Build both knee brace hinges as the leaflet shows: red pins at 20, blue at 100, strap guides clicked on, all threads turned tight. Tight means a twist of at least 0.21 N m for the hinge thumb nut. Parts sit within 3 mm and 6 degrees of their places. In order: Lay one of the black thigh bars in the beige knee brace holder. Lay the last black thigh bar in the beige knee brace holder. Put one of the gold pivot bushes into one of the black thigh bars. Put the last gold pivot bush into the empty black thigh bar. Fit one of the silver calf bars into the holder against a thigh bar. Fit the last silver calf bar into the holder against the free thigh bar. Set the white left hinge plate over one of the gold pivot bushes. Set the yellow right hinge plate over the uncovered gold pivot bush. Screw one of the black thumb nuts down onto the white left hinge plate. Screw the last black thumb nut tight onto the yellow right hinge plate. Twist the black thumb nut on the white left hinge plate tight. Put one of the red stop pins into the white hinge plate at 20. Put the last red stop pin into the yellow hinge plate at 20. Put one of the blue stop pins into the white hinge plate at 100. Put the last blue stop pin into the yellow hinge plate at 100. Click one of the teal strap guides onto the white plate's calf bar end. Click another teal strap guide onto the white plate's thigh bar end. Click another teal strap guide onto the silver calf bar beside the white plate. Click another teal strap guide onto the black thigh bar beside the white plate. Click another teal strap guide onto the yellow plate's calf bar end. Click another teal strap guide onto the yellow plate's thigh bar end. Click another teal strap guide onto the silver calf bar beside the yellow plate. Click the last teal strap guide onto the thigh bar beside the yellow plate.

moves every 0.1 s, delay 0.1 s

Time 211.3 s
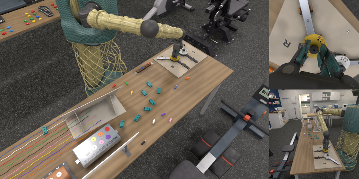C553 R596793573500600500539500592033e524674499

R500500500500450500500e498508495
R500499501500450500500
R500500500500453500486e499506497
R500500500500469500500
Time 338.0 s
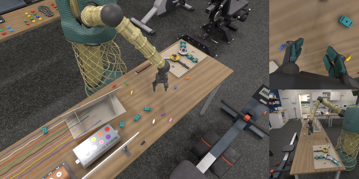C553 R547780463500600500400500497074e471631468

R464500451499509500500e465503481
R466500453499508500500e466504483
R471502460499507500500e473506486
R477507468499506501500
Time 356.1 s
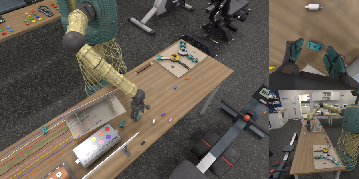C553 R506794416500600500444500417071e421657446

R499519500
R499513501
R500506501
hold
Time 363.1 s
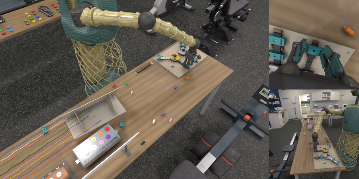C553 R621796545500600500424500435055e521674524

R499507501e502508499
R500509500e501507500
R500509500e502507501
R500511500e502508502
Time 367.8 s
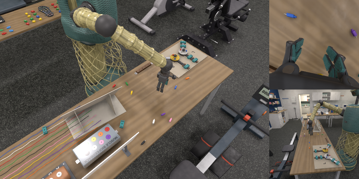C553 R552780467501600501452501412074e460645464

R455500456499494500500e454502477
R454500456500494500500e453504479
R454500458500494501500e453504482
R453500458499493501500e453505484
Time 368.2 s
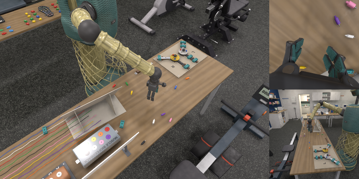C553 R532780448501600500460501408074e439646454

R454499458499493500500e452505486
R453499458500494500500e452508487
R453499458500494501500e452509489
R452500458500494501500e453511491
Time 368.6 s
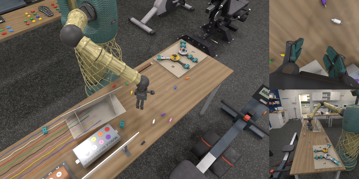C553 R510780430501600500470501405074e417649448

R453499459499494500500e454512493
R454500460499494500500e457512495
R460502465500495501500e466511497
R468507472500496501500e476513497
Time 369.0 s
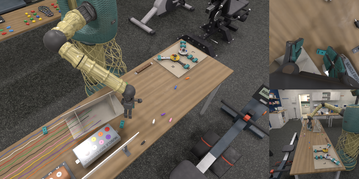C553 R489780412501600500479500402074e395654445

R480516482e489513497
R489525490499499500500e501511497
R496523496e507509497
R500516500e506506498
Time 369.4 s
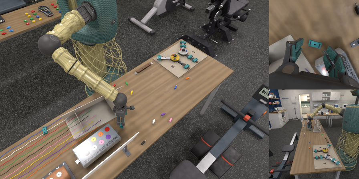C553 R478787403501600501483501401074e389660444

R501507501e504503499
Re502500500
R500499501
hold
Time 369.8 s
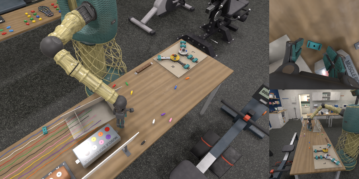C553 R478792402500600500483500401074e391661443

hold
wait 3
R501499501
R501499502
hold
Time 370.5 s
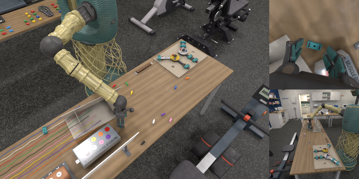C553 R478792403500600500483500401074e391661443

R500499501
hold
hold
R500504500
R499510500500499500493
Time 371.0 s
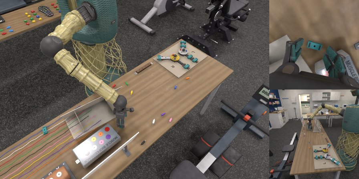C553 R478792403501600500483500401074e391661443

R499517500
R499521500e507511497
R499519501e507511497
R500513501e505508498
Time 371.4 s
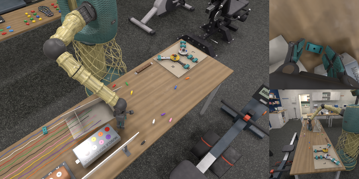C553 R478800402500600500484500401067e394664442

R501505501
R500501501
hold
R500499501500500500460
R500499501500500500460
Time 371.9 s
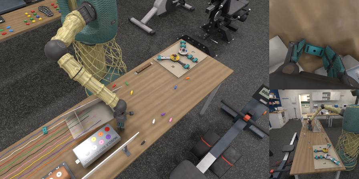C553 R478803403500600500484500401067e395666442

R500499501500500500460
hold
hold
R500499500500500500460
R500500501500500501490
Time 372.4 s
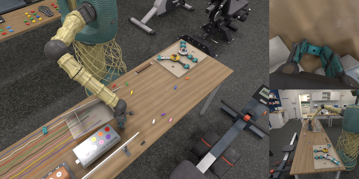C553 R478802403500600500484500401055e395666442

R500500501500500500490
R500500501500500500490
hold
hold
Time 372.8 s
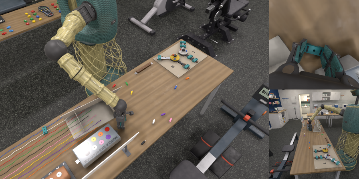C553 R478803403500600500484500401055e395666442

hold
hold
R500494500
R501485501
R503472503
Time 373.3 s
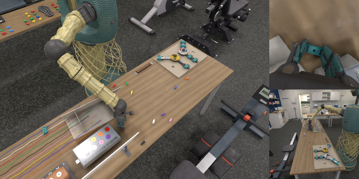C553 R478801402500600500484500401055e395666442

R506461508e487482505
R513459516e493481505
R521464525500499501500e504481505
R530475535
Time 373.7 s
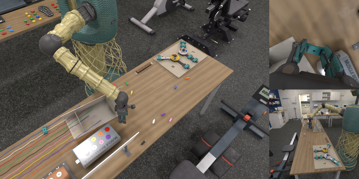C553 R482785407500600500484500401055e391659444

R537486543500499500500
R541494547500498500500e536486505
R541498548e539491505
R541500548501499500500e542490507
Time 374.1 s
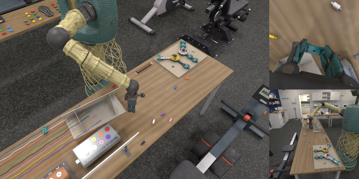C553 R499780426499600499487499401055e403650446

R541500549501498499500e543490509
R541499549500498499500e544491511
R540500550500498500500e544493512
R539499551e544494514
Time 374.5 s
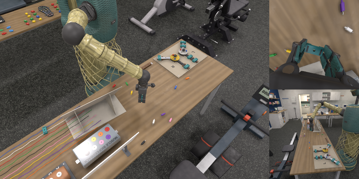C553 R517780446499600499489499401055e422646450

R537500551501499500500e543494516
R536499552501498499500e542494518
R534499553500498499500e542495519
R532500554e542495521
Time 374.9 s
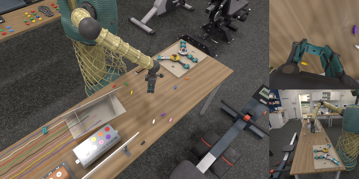C553 R534780469500600500491500400055e442643457

R532500555500498500500e541496523
R530500556e540497524
R528500556501499500500e538496526
R526499557501498499500e537497527
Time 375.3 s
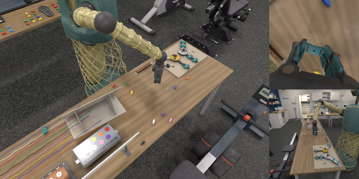C553 R548780493499600500493499400055e461641467

R525499558e536498529
R523500558500499500500e535499530
R521500559500498500500e534500532
R520500560e533500533
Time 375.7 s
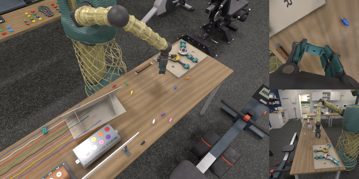C553 R559780518499600500496500400055e478640480

R520499560e532500535
R519499560501498500500e531502536
R519500560e529503537
R519500559500498499500e528505537
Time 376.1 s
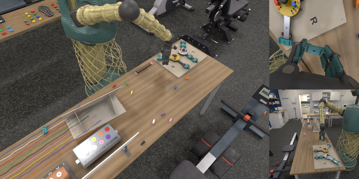C553 R568780545499600500498500400055e493640496

R518501558e527507537
R516504550500499500500
R512510539501499500500
R508520525
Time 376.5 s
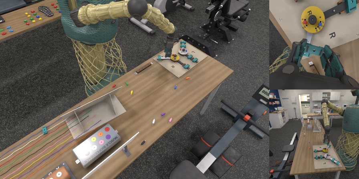C553 R577782568499600499500499400055e505643512

R504528513e514520512
R502525504e509518504
R501517501e506512503
R500507500e502504501
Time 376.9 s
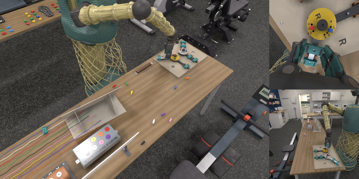C553 R578792573499600500501500400055e511650518

R499502500e500500500
hold
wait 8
R500500499
hold
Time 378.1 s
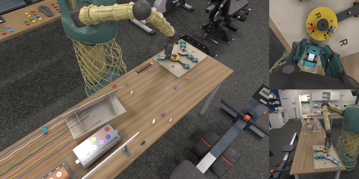C553 R578793573500600500501500400055e512651518

hold
hold
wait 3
R496501500500499500500
R493502500
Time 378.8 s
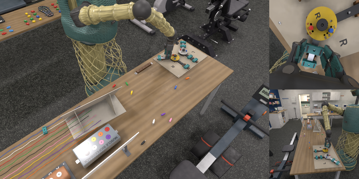C553 R578793573500600500501500400055e512651518

R492502500500499500500
R493502500
R496504500
R499506500
